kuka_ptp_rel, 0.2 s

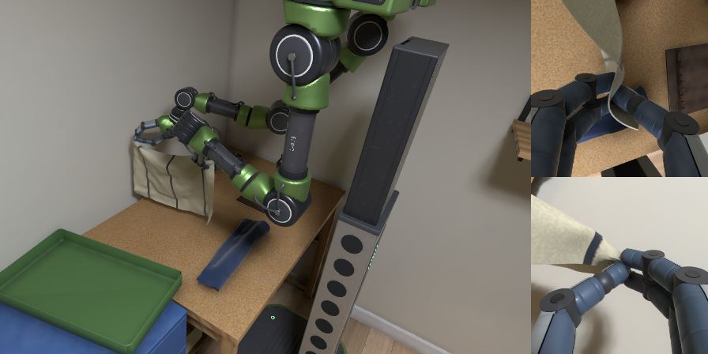R joints -22 28 70 10 -76 -24, 714 115 317, 62 65 -44, 30 31 90, 0, tips 0 0 143, 12 9 146, -12 10 147. L joints 0 -9 123 59 -101 90, 426 87 320, 25 -31 -92, -24 -94 26, 0, tips 0 1 144, 12 -8 145, -12 -6 148. Torso joints 838. Base. Camera -210 935 939, 37 -77 -52, -86 -50 13

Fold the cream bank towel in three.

R: PTP_REL {A1 -2.46, A2 2.41, A3 -4.13, A4 -0.51, A5 2.20, A6 1.38}
L: PTP_REL {A1 2.38, A2 0.16, A3 1.57, A4 -3.87, A5 -3.33, A6 0.02}
